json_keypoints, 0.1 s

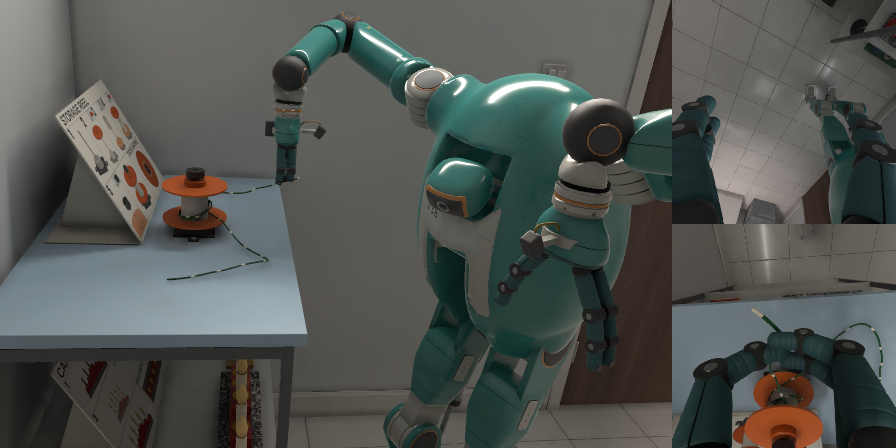R 288 -380 127, 0 0 -100, 41 91 0, 0, tips 0 -3 130, 12 -5 128, -12 3 132. L 314 364 190, 1 0 -100, 0 -100 0, 126, tips 0 75 145, 12 -74 147, -12 -74 147. Base. Camera 897 756 554, -52 -77 -37, -85 52 9
{"right": {"points": [287.4, -379.5, 247.2, 283.7, -388.8, 127.2, 291.9, -370.5, 127.2], "thumb": [0.0, -3.4, 129.8], "index": [11.5, -5.4, 127.8], "middle": [-11.5, 2.7, 131.6]}, "left": {"points": [313.2, 364.0, 310.1, 314.3, 291.1, 190.0, 314.3, 437.2, 190.2], "thumb": [0.0, 75.2, 145.4], "index": [11.5, -74.1, 146.5], "middle": [-11.5, -74.1, 146.5]}, "base": [0.0, 0.0, 0.000]}

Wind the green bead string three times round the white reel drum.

{"right": {"points": [277.4, -431.6, 241.2, 273.3, -441.2, 121.2, 281.6, -422.6, 121.2], "thumb": [0.0, 10.8, 117.1], "index": [11.5, -11.5, 122.4], "middle": [-11.5, -13.2, 120.7]}, "left": {"points": [313.4, 363.9, 310.1, 314.4, 291.1, 189.9, 314.5, 437.2, 190.3]}, "base": [0.0, 0.1, 0.000]}
